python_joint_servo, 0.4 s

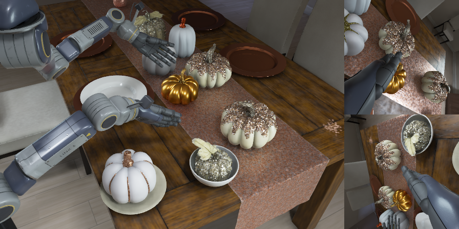R joints -78 39 24 74 2 -50 127, 355 393 254, 3 100 7, 51 4 -86, 28, tips 56 104 74, 26 140 101, 4 153 103, -17 144 97, -40 123 86. L joints -64 -54 127 57 92 -77 35, 262 687 195, 80 -52 -30, -29 -77 56, 30, tips 56 -104 75, 27 -143 97, 4 -153 102, -18 -145 97, -40 -123 85. Torso joints 594. Camera 601 -298 794, -23 73 -64, 95 31 1
right.servo_j([-1.357, 0.679, 0.413, 1.300, 0.029, -0.866, 2.210])
right.gripper.move(0.028)
right.move_thumb(0.056, 0.104, 0.074)
right.move_index(0.026, 0.140, 0.101)
right.move_middle(0.004, 0.153, 0.103)
right.move_ring(-0.017, 0.144, 0.097)
right.move_little(-0.040, 0.123, 0.086)
left.servo_j([-1.111, -0.945, 2.219, 0.997, 1.614, -1.347, 0.617])
left.gripper.move(0.030)
left.move_thumb(0.056, -0.104, 0.075)
left.move_index(0.027, -0.143, 0.097)
left.move_middle(0.004, -0.153, 0.102)
left.move_ring(-0.018, -0.145, 0.097)
left.move_little(-0.040, -0.123, 0.085)
torso.move(0.594)

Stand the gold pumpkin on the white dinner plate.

right.servo_j([-1.345, 0.738, 0.405, 1.108, 0.006, -0.726, 2.208])
right.move_thumb(0.057, 0.104, 0.075)
right.move_index(0.027, 0.143, 0.097)
right.move_little(-0.040, 0.123, 0.084)
left.servo_j([-1.209, -1.032, 2.251, 0.769, 1.652, -1.306, 0.535])
left.gripper.move(0.029)
left.move_thumb(0.055, -0.104, 0.075)
left.move_middle(0.005, -0.154, 0.103)
left.move_ring(-0.018, -0.144, 0.098)
